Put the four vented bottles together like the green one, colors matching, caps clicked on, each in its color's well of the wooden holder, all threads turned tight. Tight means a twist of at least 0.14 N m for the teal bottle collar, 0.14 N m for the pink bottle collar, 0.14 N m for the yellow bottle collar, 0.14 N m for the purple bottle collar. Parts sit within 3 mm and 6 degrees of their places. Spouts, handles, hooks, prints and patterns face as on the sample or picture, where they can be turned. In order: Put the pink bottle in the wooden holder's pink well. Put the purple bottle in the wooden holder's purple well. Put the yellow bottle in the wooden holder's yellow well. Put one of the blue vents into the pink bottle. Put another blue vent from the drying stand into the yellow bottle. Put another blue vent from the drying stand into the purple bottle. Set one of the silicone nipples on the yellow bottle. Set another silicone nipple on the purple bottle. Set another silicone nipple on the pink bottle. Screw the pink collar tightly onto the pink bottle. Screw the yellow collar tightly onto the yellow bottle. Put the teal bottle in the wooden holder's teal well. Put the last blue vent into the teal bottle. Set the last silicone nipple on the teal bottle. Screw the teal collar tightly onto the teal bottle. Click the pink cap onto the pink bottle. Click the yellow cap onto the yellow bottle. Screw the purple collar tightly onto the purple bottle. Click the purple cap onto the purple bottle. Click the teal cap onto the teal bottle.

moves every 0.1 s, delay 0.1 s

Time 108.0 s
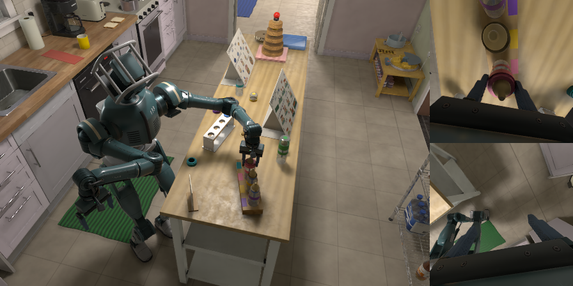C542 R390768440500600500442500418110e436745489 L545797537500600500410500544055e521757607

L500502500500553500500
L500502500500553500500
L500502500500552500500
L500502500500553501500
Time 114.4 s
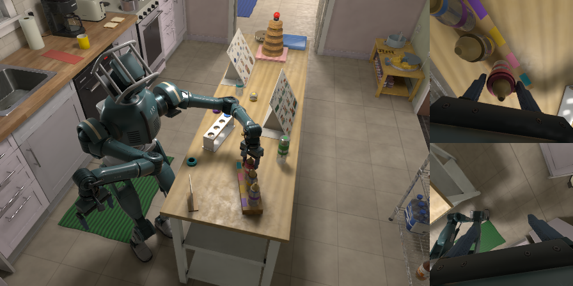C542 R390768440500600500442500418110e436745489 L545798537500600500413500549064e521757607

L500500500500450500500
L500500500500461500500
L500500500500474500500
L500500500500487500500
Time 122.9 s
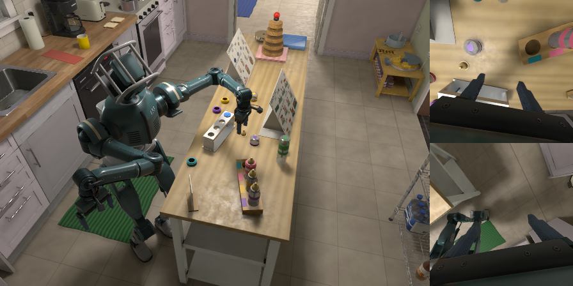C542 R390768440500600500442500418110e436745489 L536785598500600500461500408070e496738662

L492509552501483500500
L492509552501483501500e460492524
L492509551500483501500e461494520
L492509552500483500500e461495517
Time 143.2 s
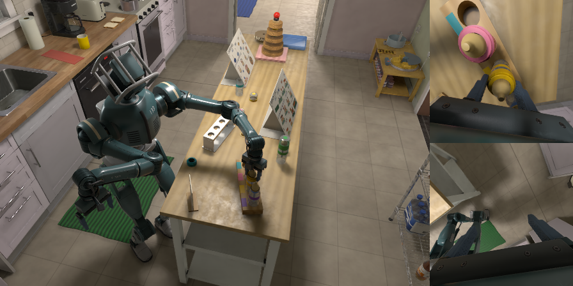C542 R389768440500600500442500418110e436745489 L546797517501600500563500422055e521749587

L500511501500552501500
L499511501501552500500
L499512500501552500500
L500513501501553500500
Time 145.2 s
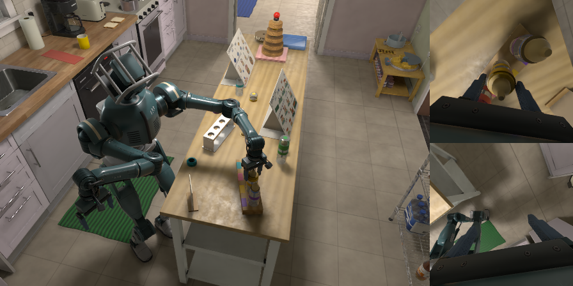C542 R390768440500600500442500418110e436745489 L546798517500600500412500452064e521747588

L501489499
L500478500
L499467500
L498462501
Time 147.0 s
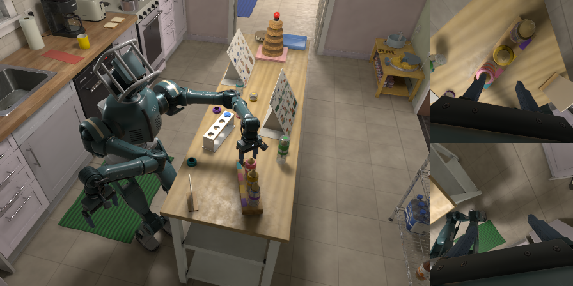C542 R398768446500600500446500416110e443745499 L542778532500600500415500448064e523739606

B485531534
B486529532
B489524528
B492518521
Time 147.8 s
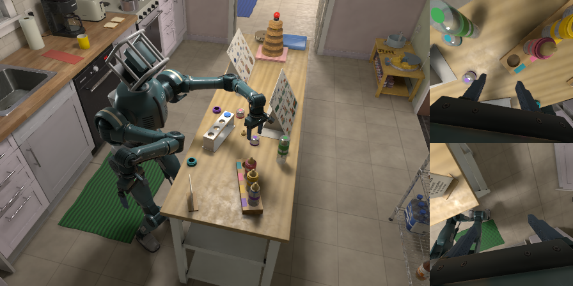C542 R419768464500600500457500410110e456745521 L551778568500600500422500437064e523739636

hold
hold
hold
hold
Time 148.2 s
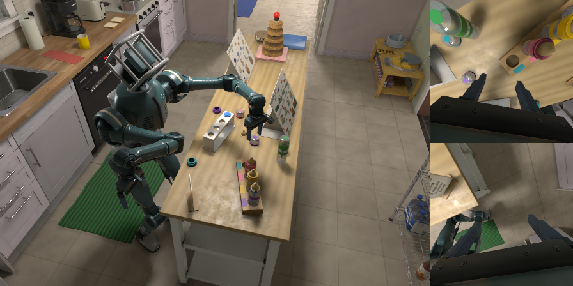C542 R419768464500600500457500410110e456745521 L551778568500600500422500437064e523739636

L499501514500496500500
L499503529500492500504
L498504543500488500500
L498504550500486500500
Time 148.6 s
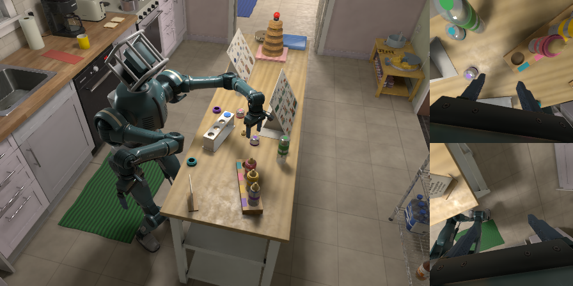C542 R419768464500600500457500410110e456745521 L551780582500600500431501428068e522740646

L497504553500485500500
L497505553500485501500
L497506554500485501500
L498505554500485500500
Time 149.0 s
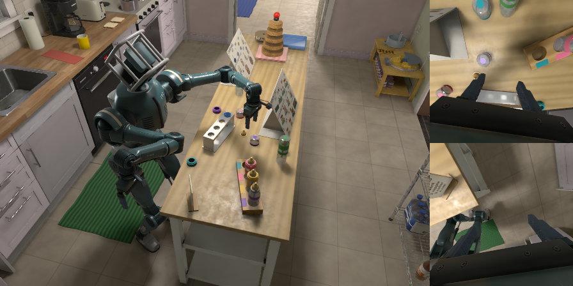C542 R419768464500600500457500410110e456745521 L550781602500600500447500415068e516742667

L498505554500485500500
L497505554500485501500
L497505554501485501500
L497504553501485500500
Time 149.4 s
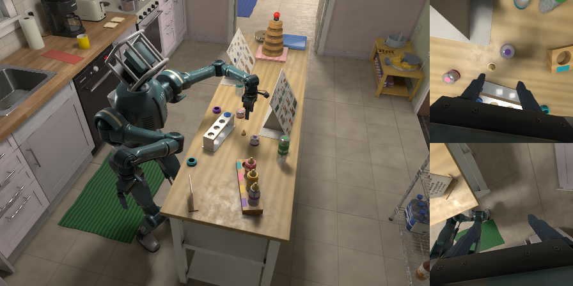C542 R419768464500600500457500410110e456745521 L549783625500600500467500406068e505742685

L498504553500485500500
L498505554500485500500
L498505555500485500500
L497505554500485500500
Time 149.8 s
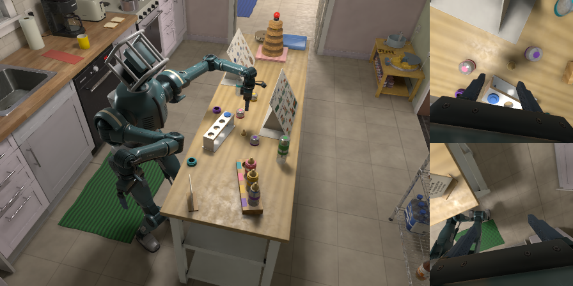C542 R419768464500600500457500410110e456745521 L548786652500600500492500400068e492740697

L497505553500485500500
L498505554501484500500e474498516
L498505554501485500500
L497505554500485500500
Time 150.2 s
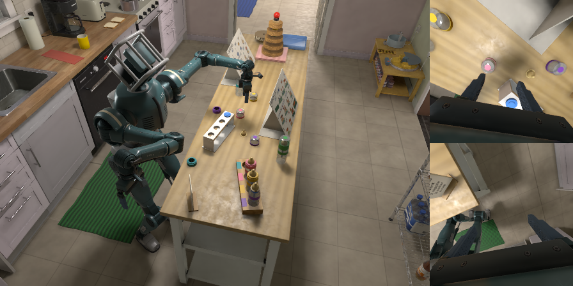C542 R419768464500600500457500410110e456745521 L547788675500600500514500401068e480739704

L497505554500485500500
L498504554500485500500
L498505554501485500500
L498505553501485500500e492500503
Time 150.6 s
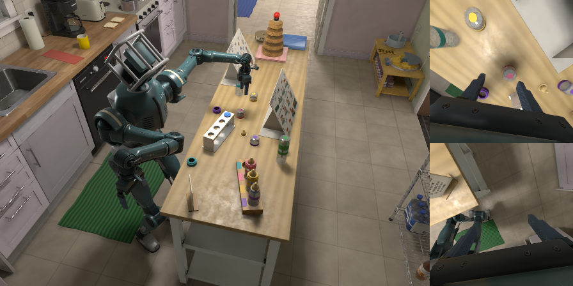C542 R419768464500600500457500410110e456745521 L547789695500600500534500406068e473737707

L497505554500485500500e495501502
L497505554500485500500e498502501
L497504554501485500500e503502500
L498504553501485500500
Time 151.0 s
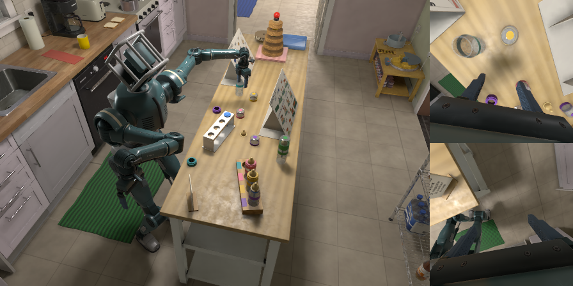C542 R419768464500600500457500410110e456744521 L546791722500600500557501418068e472738708

L498505550500485500500
L498505545500487500500
L499503533501491500500
L500502521501494500500
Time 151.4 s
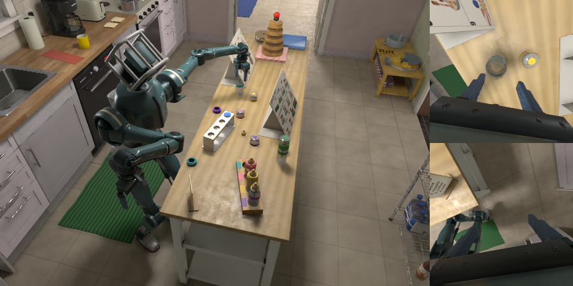C542 R419768464500600500457500410110e456744521 L545793739499600500570501428068e477738705

L501501510
hold
hold
hold
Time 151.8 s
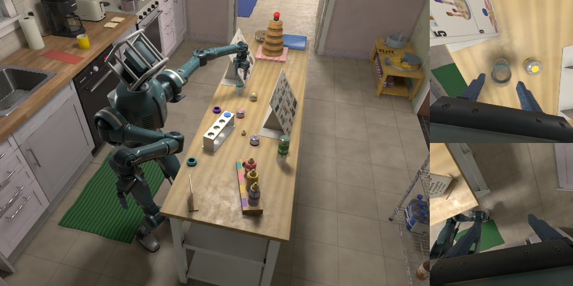C542 R419768464500600500457500410110e456744521 L545793740499600501571501429068e479738704

L499509498
L499520497
L499529498
L500532499
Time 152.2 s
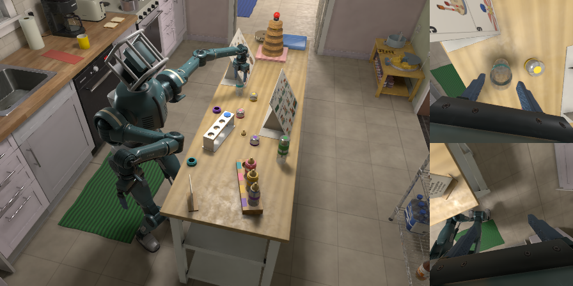C542 R419768464500600500457500410110e456744521 L545801740499600501571501429068e479739705

L500528500500500499500
L500521500
L500514500
L501509500
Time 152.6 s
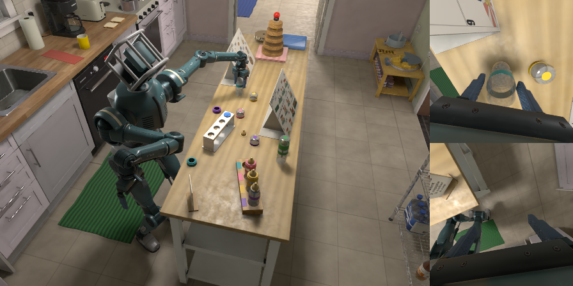C542 R419768464500600500457500410110e456744521 L545811740500600501571501429068e480740704

L500505500
hold
hold
L500499501500500500481
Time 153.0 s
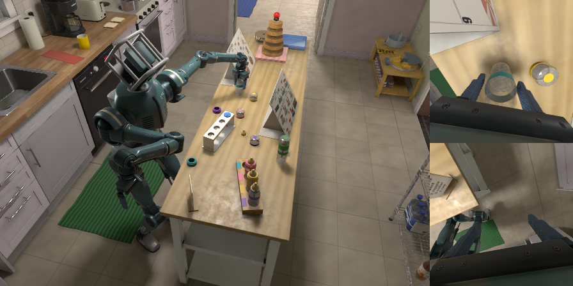C542 R419768464500600500457500410110e456744521 L545812740500600501571500429068e480740704

hold
hold
hold
L500498499500500500492
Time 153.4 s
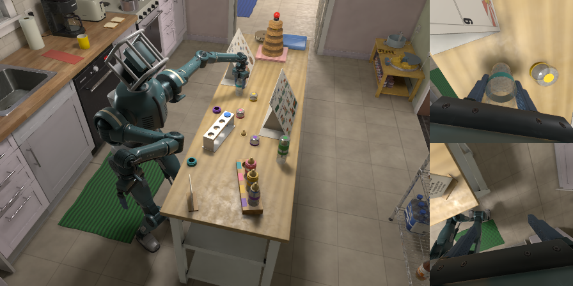C542 R419768464500600500457500410110e456744521 L545812740500600501571500429054e480740704

L500489499e496502502
L500479496
L500475480500499500500
L500475462
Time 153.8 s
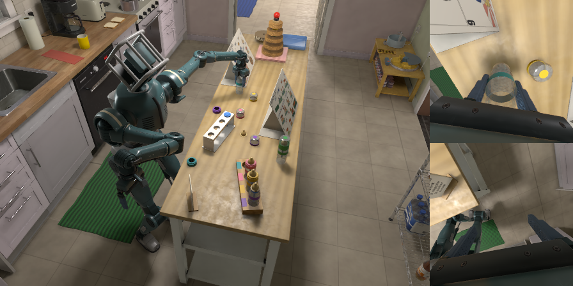C542 R419768464500600500457500410110e456745521 L545803734500600501571501430053e477739706

L500479451500499500500
L501484446500498501500e487496504
L502488445499498501500e493499502
L501489445e498500501
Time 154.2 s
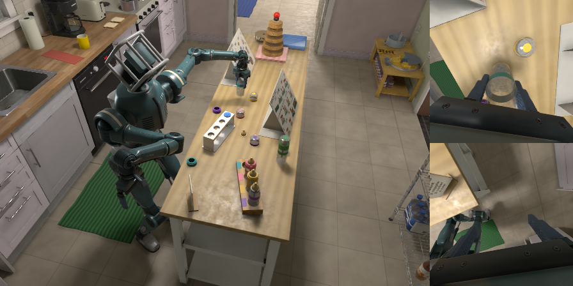C542 R419768464500600500457500410110e456745521 L545796711500600501573501431053e470737708

L501488445499499500500e500500500
L501489445500498500500e506500498
L502494444e509501497
L502499444499499500500e512503496
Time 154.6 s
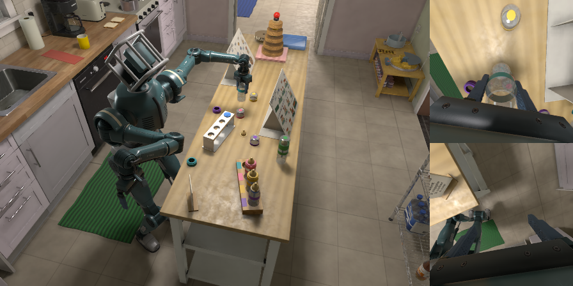C542 R419768464500600500457500410110e456745521 L545793687500600501574501433053e472737707

L501501445499498500500e516503494
L501502445e521505492
L501502444499498501500e522504490
L501501444
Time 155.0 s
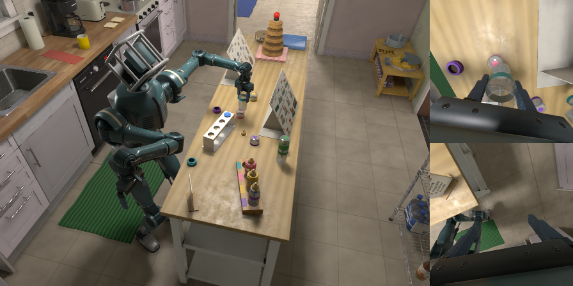C542 R419768464500600500457500410110e456745521 L545794663500600500576500435053e480739704

L501502444500499500500
L501501445500498499500
L501501444
L501501444500499500500
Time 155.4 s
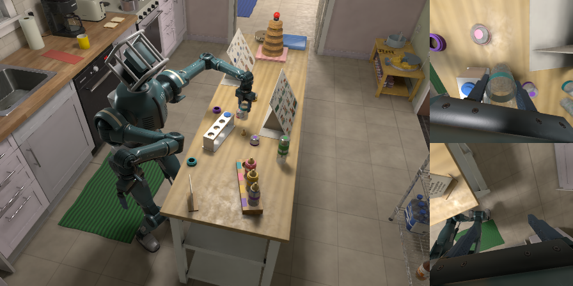C542 R419768464500600500457500410110e456745521 L545794642500600501577500436053e493741696

L502501445500498500500
L502501445
L501501445499499500500
L501501444499499500500e530502462
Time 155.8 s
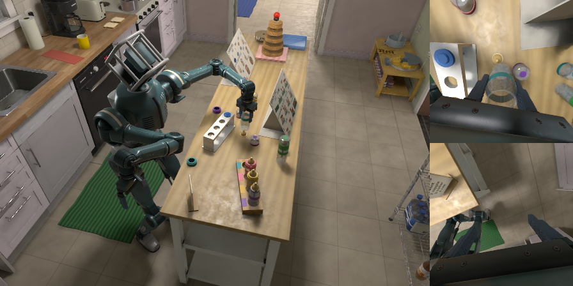C542 R419768464500600500457500410110e456745521 L545795615500600500579500438053e507744682

L501501444500498500500
L501501444500498500500
L501504445
L502506445499499500500
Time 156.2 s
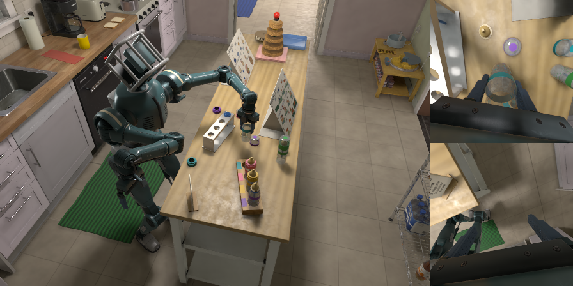C542 R419768464500600500457500410110e456745521 L545796591500600501580501440053e518745663

L501506445499498500500
L501506445500498499500
L501505448500499499500
L501504453499499499500
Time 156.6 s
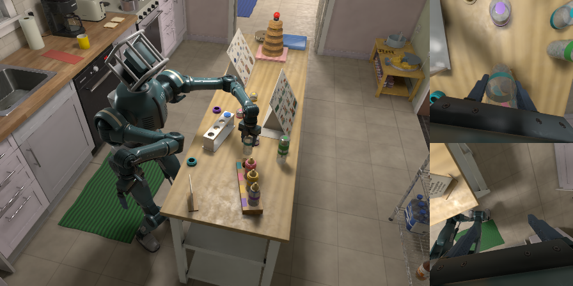C542 R419768464500600500457500410110e456745521 L546799568500600501581501442053e523747642

L501503464499499500500
L500502477
L500501490
L500500497
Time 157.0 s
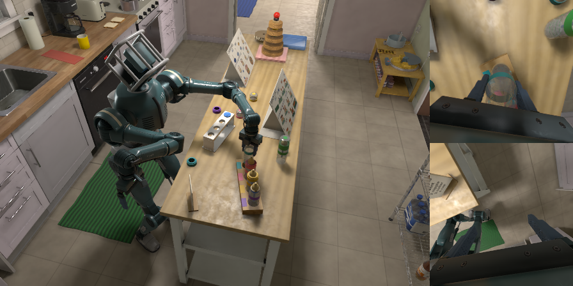C542 R419768464500600500457500410110e456745521 L546800560500600500582500443053e523748631

hold
hold
L498504497
L496508494
L497512495
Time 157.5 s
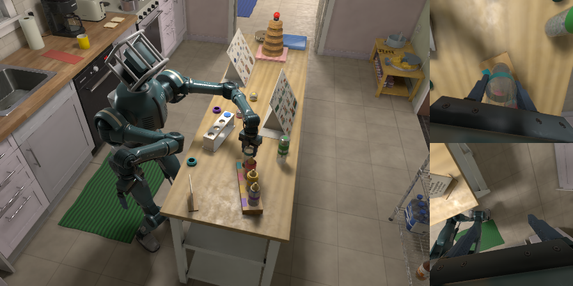C542 R419768464500600500457500410110e456745521 L545801559500600500582500443053e523749630

L499515498
L500517500
L500517500
L500514500
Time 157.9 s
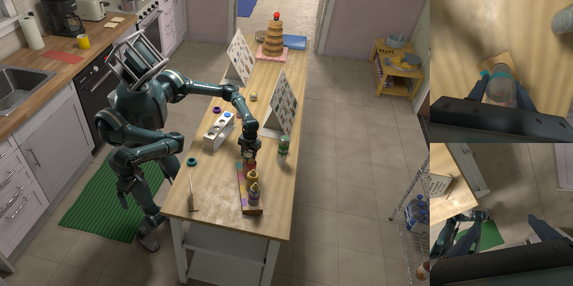C542 R419768464500600500457500410110e456745521 L544809558500600500582500443053e522752630

L500510500
hold
L500502500
hold
hold
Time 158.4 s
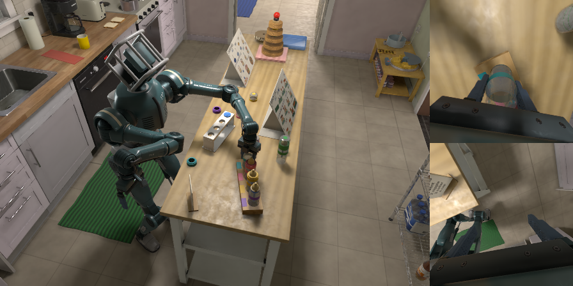C542 R419768464500600500457500410110e456745521 L544810558500600500582500443053e522753630

L500502500500500500510
L500502500500500500508
hold
hold
L500492500
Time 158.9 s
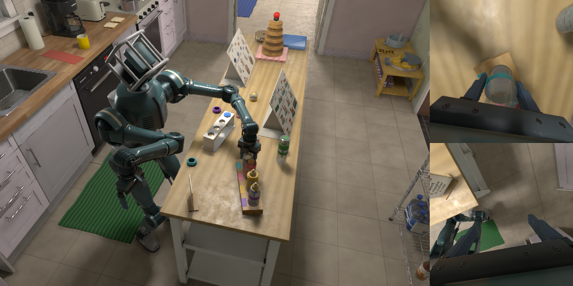C542 R419768464500600500457500410110e456745521 L544811558500600500582500443061e522753630

L500480500
L500465501
L499454503
L496456513500499500500
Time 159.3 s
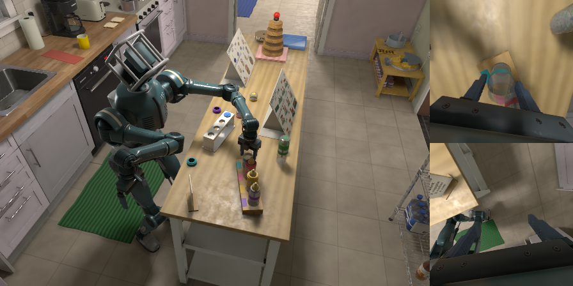C542 R419768464500600500457500410110e456745521 L544798559500600500582500443061e523747630

L491470531499498501500
L487484545498497502495
L486495551498497502500
L485502551498497502500
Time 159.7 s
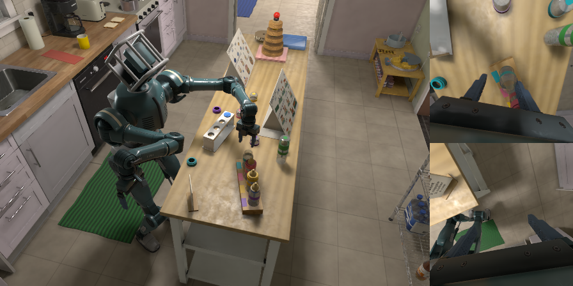C542 R419768464500600500457500410110e456745521 L541789572499600498584500445056e522745648

L485507551498497502500
L485508551498497502500
L485508551499497502500
L485508551499497501500
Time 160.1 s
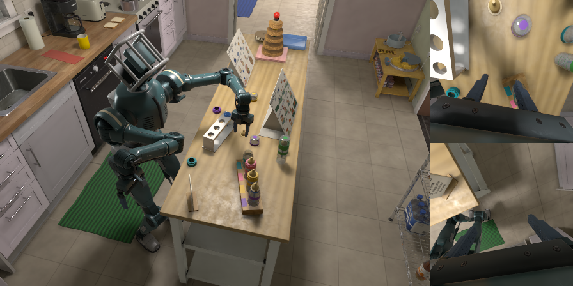C542 R419768464500600500457500410110e456745521 L534792597497600494586500450056e514745672

L486507550498497501500
L485506551498497502500
L485506551498498502500
L486506551498498501500
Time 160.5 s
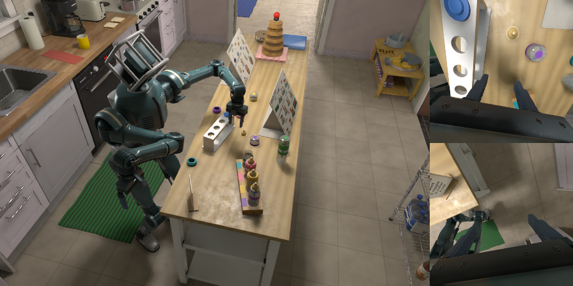C542 R419768464500600500457500410110e456745521 L528794616495600491588500453056e498742692

L486506550498497501500
L486506549498497502500e453490530
L487505546498497502500
L489503537
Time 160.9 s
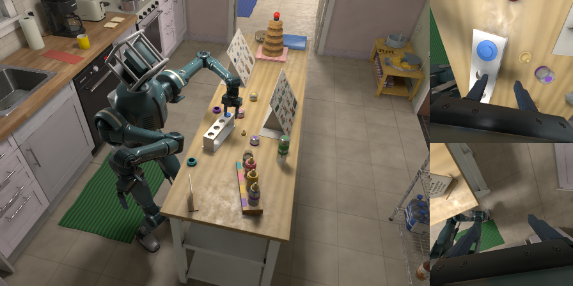C542 R419768464500600500457500410110e456745521 L523796638494599488590500456056e478737705

L492502526500499501500
L496502514500499500500
L499501506
hold
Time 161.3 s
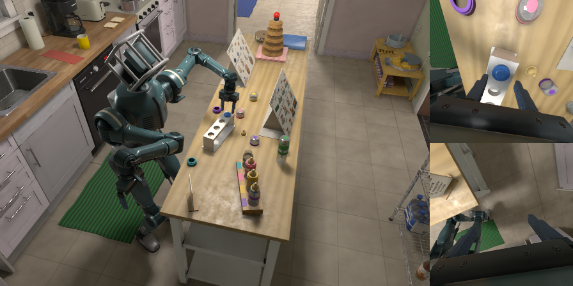C542 R419768464500600500457500410110e456745521 L520797648494599487591500458056e470736708

L500500500
hold
L500505500
L500512500
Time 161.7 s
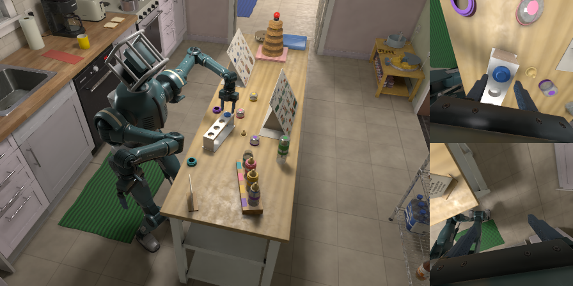C542 R419768464500600500457500410110e456745521 L520798648494599487591500458056e470736708

L500516500500500501500
L500514500
L500509500
hold
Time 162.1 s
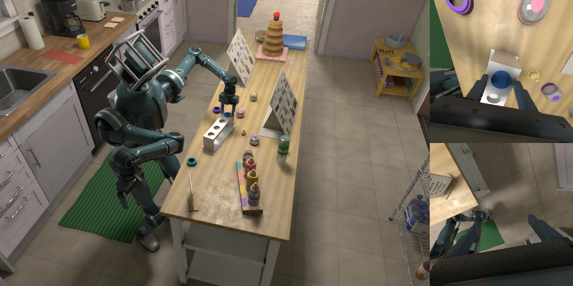C542 R419768464500600500457500410110e456745521 L520804648493599487591501458056e472735708

hold
L501500500500500500479
hold
L500500500
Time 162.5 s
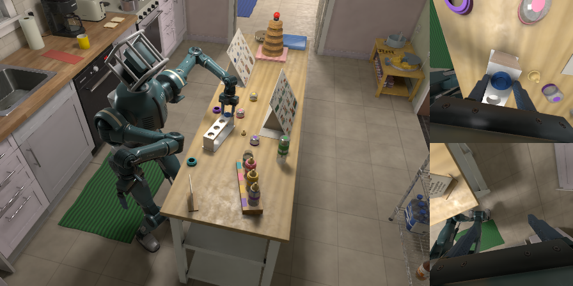C542 R419768464500600500457500410110e456745521 L520804648493599487591501458043e472735707

hold
L500498500
L500487500
L500473500500500499493
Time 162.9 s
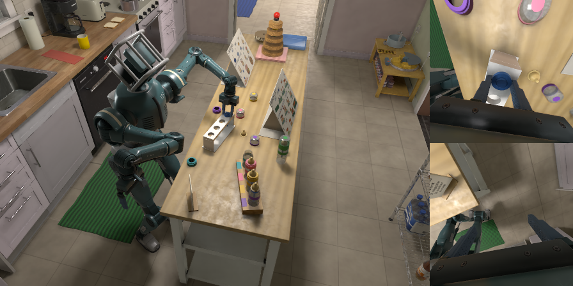C542 R419768464500600500457500410110e456745521 L520800648493599487591501458041e471735708

L500459500500500500504
L500451498
L503452489
L507460478500500500500
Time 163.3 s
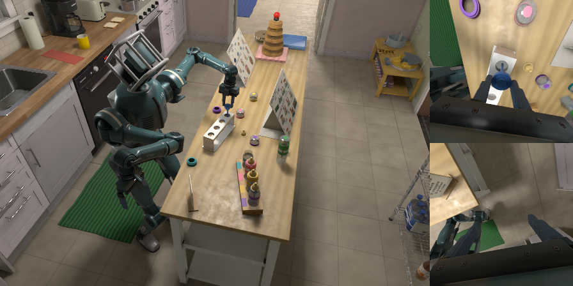C542 R419768464500600500457500410110e456745521 L521780645493599487591500458040e472736707

L512474465
L515486453
L516494447
L517497447
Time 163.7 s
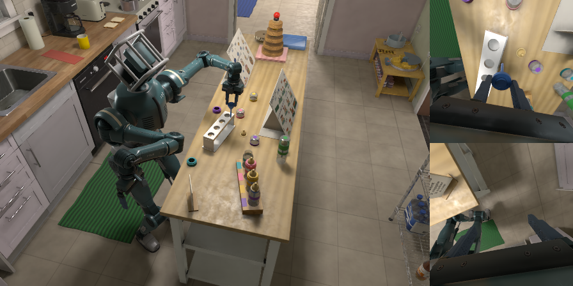C542 R419768464500600500457500410110e456745521 L527775625493599487591501458040e492739697

L517497448
L517497448e541505459
L516497447e537501455
L516496448e532500454
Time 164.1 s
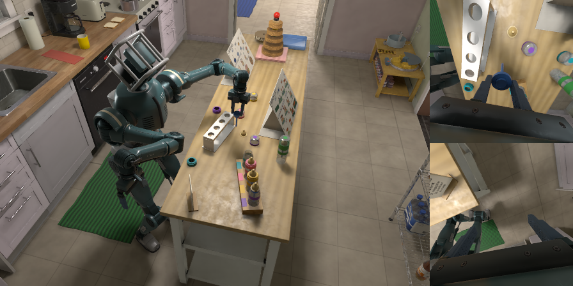C542 R419768464500600500457500410110e456745521 L533773602493599487591501458040e510742678

L517496448
L517496448
L516496448
L516495448
